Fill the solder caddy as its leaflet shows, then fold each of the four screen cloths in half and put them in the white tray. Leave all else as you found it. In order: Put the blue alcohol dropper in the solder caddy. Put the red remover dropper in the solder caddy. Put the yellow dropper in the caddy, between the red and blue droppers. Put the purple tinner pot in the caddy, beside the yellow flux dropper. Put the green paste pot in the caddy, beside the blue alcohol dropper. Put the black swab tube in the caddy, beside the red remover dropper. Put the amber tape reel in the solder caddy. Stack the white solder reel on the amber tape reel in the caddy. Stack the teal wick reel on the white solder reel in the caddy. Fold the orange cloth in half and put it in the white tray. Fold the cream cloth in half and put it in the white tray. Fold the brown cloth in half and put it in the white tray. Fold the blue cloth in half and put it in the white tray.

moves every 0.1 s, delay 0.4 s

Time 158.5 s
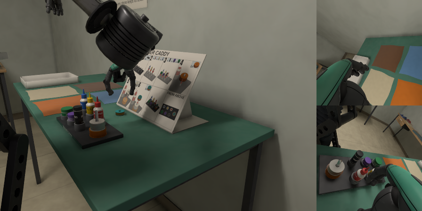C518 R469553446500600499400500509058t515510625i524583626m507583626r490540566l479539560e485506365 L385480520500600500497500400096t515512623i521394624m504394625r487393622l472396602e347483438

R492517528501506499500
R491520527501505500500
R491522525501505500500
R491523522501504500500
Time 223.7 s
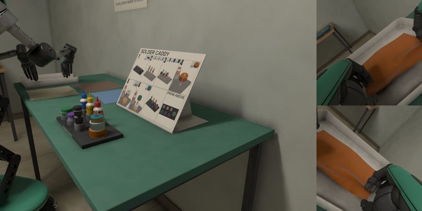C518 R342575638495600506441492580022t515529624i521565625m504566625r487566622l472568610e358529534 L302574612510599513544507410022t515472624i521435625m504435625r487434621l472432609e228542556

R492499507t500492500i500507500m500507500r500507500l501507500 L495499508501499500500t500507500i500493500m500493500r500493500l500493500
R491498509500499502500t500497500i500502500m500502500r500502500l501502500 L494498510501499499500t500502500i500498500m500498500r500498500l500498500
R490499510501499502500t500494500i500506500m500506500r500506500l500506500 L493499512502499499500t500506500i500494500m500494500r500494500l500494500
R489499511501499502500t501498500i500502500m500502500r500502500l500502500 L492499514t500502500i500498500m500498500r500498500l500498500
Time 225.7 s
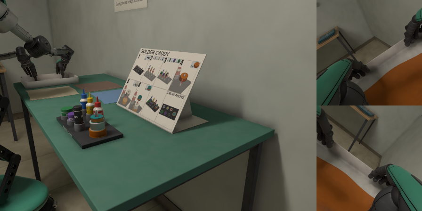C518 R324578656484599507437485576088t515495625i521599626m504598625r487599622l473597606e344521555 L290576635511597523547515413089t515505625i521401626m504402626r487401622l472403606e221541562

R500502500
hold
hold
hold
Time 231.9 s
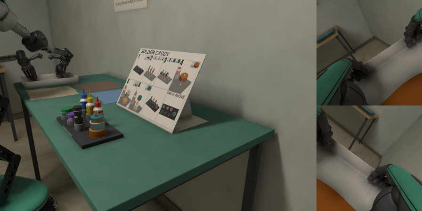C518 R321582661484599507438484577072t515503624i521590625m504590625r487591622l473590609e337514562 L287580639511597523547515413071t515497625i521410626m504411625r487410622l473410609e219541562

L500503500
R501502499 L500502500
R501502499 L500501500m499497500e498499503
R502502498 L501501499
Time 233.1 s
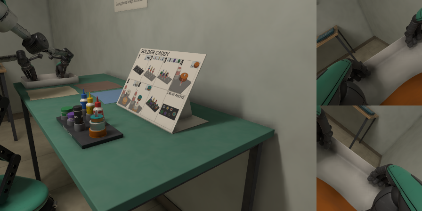C518 R322582659485599507437485576070t515505625i521590625m504590625r487591622l473590609e340518559 L288580637511597523547515413072t515496624i521410626m503408625r487410622l473409609e220541562

R502500497 L502499497
R501500498 Lt500500501
hold
Rt501500500
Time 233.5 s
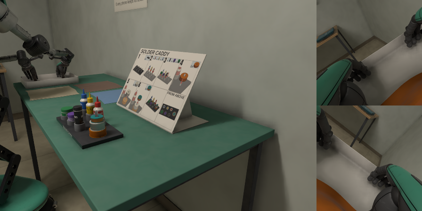C518 R324582657485599507437485577072t514503624i521590625m504590625r487591622l473590609e342520556 L290580635511597523547515413073t515497624i521410626m504409625r487410622l473409609e220541562

R500500500 Lt500499500
hold
hold
R500498500 L500498500
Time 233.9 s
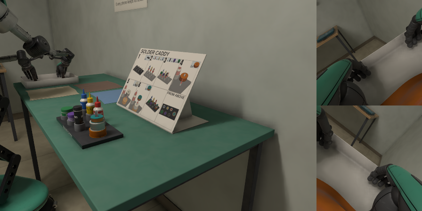C518 R325582656485599507438485577073t514503624i521590625m504590625r487591622l473591609e342521555 L290580634511597523547515413073t515497625i521410626m504409625r487410622l473409609e221541561

R500495500 L500495500
R500490500 L500490500
R500485499t500501500 L500485500
R500481499 L500481500
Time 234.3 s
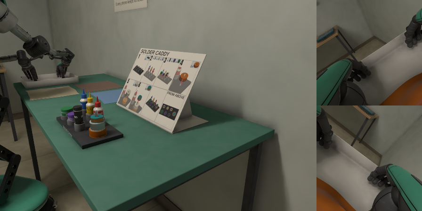C518 R325582656484599507437485577072t515503624i521590625m504590625r487591622l473591609e342521555 L290580634511597523547515413072t515496625i521410626m504409625r487410622l473409609e221541561

R501479498 L500478499
R503476495 L502476495
R506475491500501499500 L504475490499501500500
R510475485499502498500 L506475484498501500500e503499502
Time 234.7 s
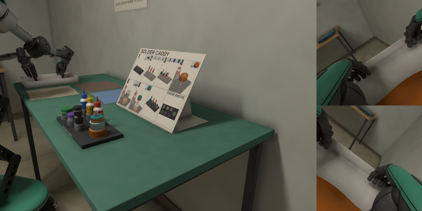C518 R325576656485599507438484577072t515503624i521590625m504590625r487591622l473591609e344521554 L290574634511597523547515413072t515496625i521410626m504409625r487410622l473409609e221541562

R513477481499502497500 L508477480497501499500
R515481478499502497500e521504481 L509480478497502499500
R515484478499502497500 L509484477497502500500
R514488480499502497500 L507488479497501500500
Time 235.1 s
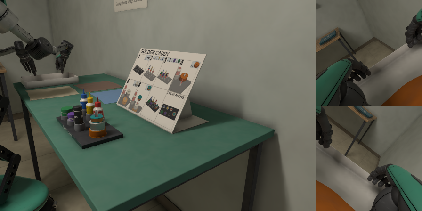C518 R327565652487599507438486577072t515503624i521590625m504590625r487591622l473591609e349524549 L292563630511597522547514413072t515496625i521410626m504409625r487409622l473409609e222540563

R511492484499502497500 L506492483498501500500
R508495489 L505494488498501500500
R505497494499501499500 L503497493
R502498497 L501499497
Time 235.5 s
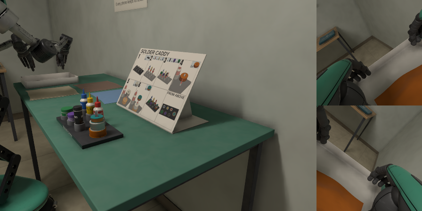C518 R333559644491599507440489579072t515503624i521590625m504590625r487591622l473591609e356525542 L295557622512598518545511411072t515496625i521410626m504409625r487409622l473409609e224540562

hold
L500499500
hold
hold
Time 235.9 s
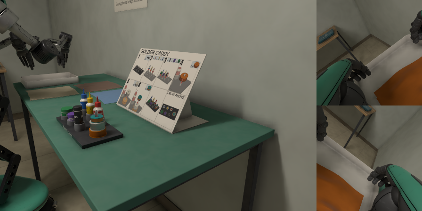C518 R336557640494600506442491581072t515503624i521590625m504590625r487591622l473591609e360526538 L297555617513598516544509411072t515496625i521410626m504409625r487409622l473409609e226541560

B499501493
B498502481
B497503467
B496504455
B494504444
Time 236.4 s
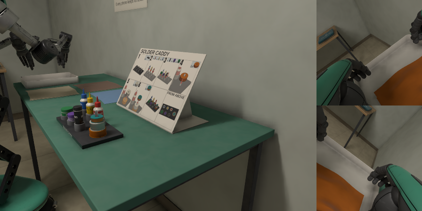C518 R336557640494600506442491581072t515503624i521590625m504590625r487591622l473591609e360526538 L297555617513598516544509411072t515496625i521410626m504409625r487409622l473409609e226541560

B493505435
B493506429
B493506425
B492506424
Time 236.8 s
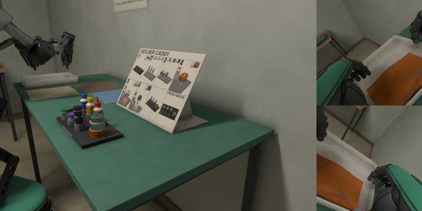C518 R348557631495600507451492587072t515503624i521590625m504590625r487591622l473591609e360526528 L306555612514598514534508406072t515496625i521410626m504409625r487409622l473409609e229541563

B492506426
B493506430
B494505437
R500500501 B494504446
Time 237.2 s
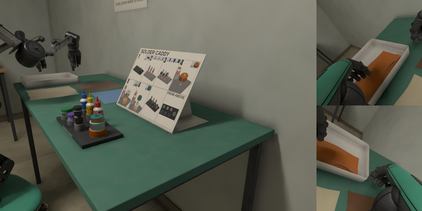C518 R370557605496600508473491596072t515503624i521590625m504590625r487591622l473591609e357526501 L325555597517598510510509401072t515496625i521410626m504409625r487409622l473409609e239541568

B495503458
B497502471
B499501485
hold
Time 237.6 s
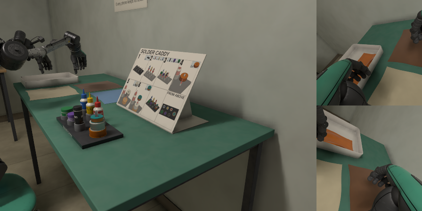C518 R383557582498600509492491599072t515503624i521590625m504590625r487591622l473591609e350526482 L337555582519598507491509401072t515496625i521410626m504409625r487409622l473409609e248541570

hold
hold
hold
Rt500501500i500499500m500499500l499500500 Lt500501500l499500500
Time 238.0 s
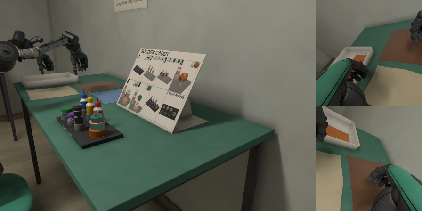C518 R386557574498600509497491600072t515503624i521590625m504590625r487591622l473591609e348526477 L340555577519598506486509401072t515496625i521410626m504409625r487409622l473409609e250541571

R499500499500501500500t500504500i500498500r500498500 L499500500500501500500t500498500r500502500l499500500
R499500498500502500500t500509500i500496500m500498500 L499500501500502500500t501490500i500505500m500503500l500499500
R498500496500504500500t500501500i500499500 L497500503500503500500t500499500i500500499m500501500
R496500494500506501500l500502499 L496500504500505501500t500490500i500506500m500504500
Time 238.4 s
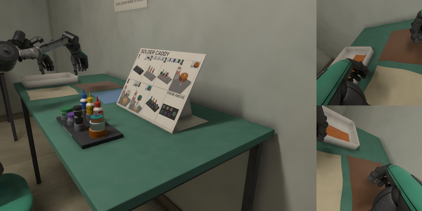C518 R386557575498600509497491600072t515504624i521590625m504590625r487591622l473590609e348526477 L340555578519598506486509401072t515496625i521410626m504409625r487409622l472410609e250541571

R494500493500508501500 L495501505499507501500t500504500i500499500m500501500
R493501491499510501500 L494501506499509501500
R492502489499512501500 L493502507500510501500
R491503487500513501500 L493503508500512501500
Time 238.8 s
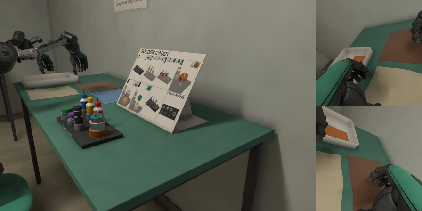C518 R385557573498600509503491600066t515507624i521588625m504588625r487589622l473588609e347527474 L339555579519598505481508402065t515491625i521413625m504411625r487411622l472409609e248541572

R490504487500513501500 L493504508499512501500
R489505487499513501500 L493505508499512501500
R488506488499513502500 L494506508500512502500
R488507488499513502500 L495506509500512502500
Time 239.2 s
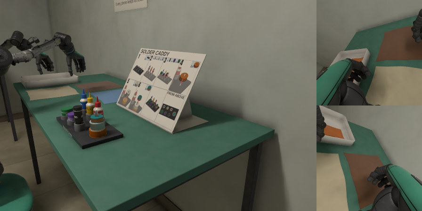C518 R382558569499600508517492598067t515506624i521588625m504588625r487589622l473587610e344529470 L337556581518598502469508405067t515494625i521412625m504412625r487411622l472409609e244541576

R488507488499514502500 L496506508500512501500
R487507488500514501500 L496508508500512501500
R486508488500513501500 L496508508500512501500
R486509488500513501500 L497508507500512501500
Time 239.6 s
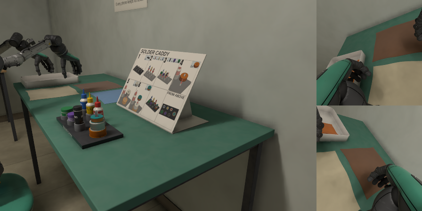C518 R377560563498600507539494592067t515506624i521588625m504588625r487589622l473587610e338534462 L334558585515599498450506414068t515495625i521412625m504412625r487411622l472409609e235541582

R486511488499513502500 L498511506500512501500e488494514
R486514489499513502500 L498514507500512502500
R485517490500514502500 L498517507500512502500
R484519490500514501500 L499518506500511501500
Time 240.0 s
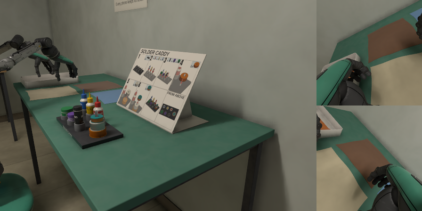C518 R372563559498600508555495584067t515506624i521588625m504588625r487589622l473587610e332537458 L333561588513599496437505423068t515495625i521412625m504412625r487411622l472409609e230540586

R485520491500512501500 L499519505501511500500
R487519492500510501500 L499519504501510500500
R489516494499509501500 L499517503501508501500
R492513495499507501500 L500513502500506501500
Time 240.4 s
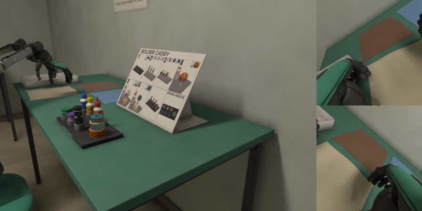C518 R364571553497600508573496569067t515506624i521588625m504588625r487589622l473587610e321542454 L332569591509599494423503437068t515495625i521412625m504412625r487411622l472409609e225537592

R495509497500504501500 L501508502500504500500
R496506498500503501500 L500505501
hold
L500500500500500500500
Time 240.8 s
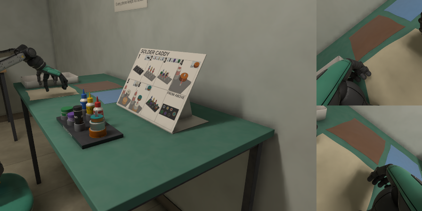C518 R360577551497600508581498559067t515506624i521588625m504588625r487589622l473587610e314543453 L331576592507600494416503446068t515495625i521412625m504412625r487411622l472409609e223536593

hold
hold
L500500500
hold
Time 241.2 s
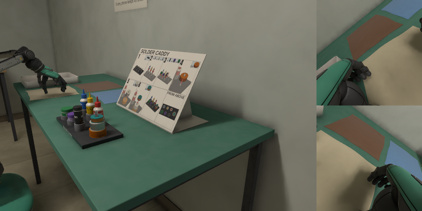C518 R358579550496600508583499556067t515506624i521588625m504588625r487589622l473587610e311544453 L332577593507600494414503449068t515495625i521412625m504412625r487411622l472409609e222535594

R500500499
R501500498 L500500499
hold
R500499500
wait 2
R500501500 L500501500
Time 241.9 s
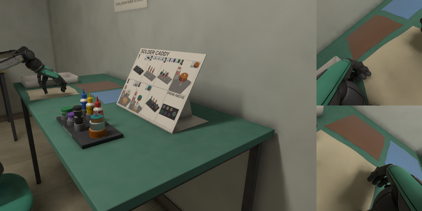C518 R359579549496600508583499556067t515506624i521588625m504588625r487589622l473587610e312544452 L332578592507600494414503449068t515495625i521412625m504412625r487411622l472409609e222535594

R500503500 L500502500
R500506500 L500505500
R500508500 L500508500
R499509500 L500509499
R499508500500500501500 L500509499
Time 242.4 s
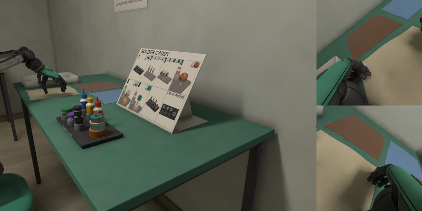C518 R359580550496600508583499556067t515506624i521588625m504588625r487589622l473587610e312544452 L332578592507600494414503449068t515495625i521412625m504412625r487411622l472409609e222535594

R500506499 L499507500
R501504500 L500504500
R500502500
hold
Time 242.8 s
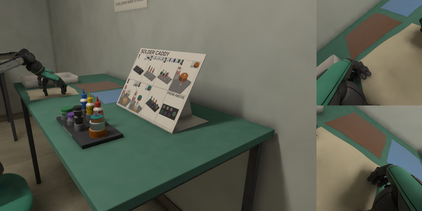C518 R359583550496600508583499556067t515506624i521588625m504588625r487589622l473587610e311544452 L332581592507600494414503449068t515495625i521412625m504412625r487411622l472409609e222536593

hold
hold
Rt500504500i500498500m500499500r500495500l499498499 Lr500503500l500504501
Rt500511500i500495500m500497500r500494500 Lt500489500i500506500m500503500r500506500l500507501
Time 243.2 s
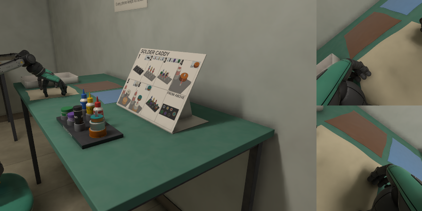C518 R359584549495600508583499556067t515506624i521588625m504588625r487589622l473587610e311544452 L332583592507600494414503449068t515495625i521412625m504412625r487411622l472409609e222536592

Rt501518499i500491500m500495500r500494500l500497499 L500501500t501478498i500511499m500506499
Rt501516499i500491500m500494500r500496500l500498500 Lt501470496i500515499m500509499r500504500
Rt500510499i500493500m500493500r500495500l500496500 Lt502473496i500513499m500510499r500506500l500504500
Ri500495500m500492500r500493500l500493500 Lt501487497i500510499m500510499r500510500l500510500
Rt499499500m500492500r500492500l500493500 Lt499499500m500509500r500512500l500512500
